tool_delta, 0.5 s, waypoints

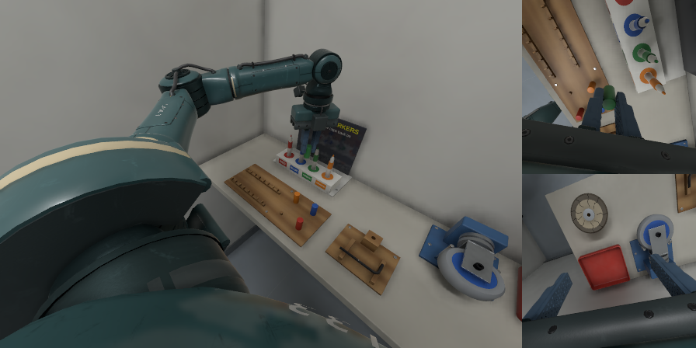R 501 213 56, 0 100 0, -62 0 78, 110. L 136 315 470, 0 100 -1, 99 0 15, 17. Base. Head 51 41. Camera 478, 0 66 75, 100 0 0

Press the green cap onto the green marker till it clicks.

R500500500 L553559492500501488483 B500500500
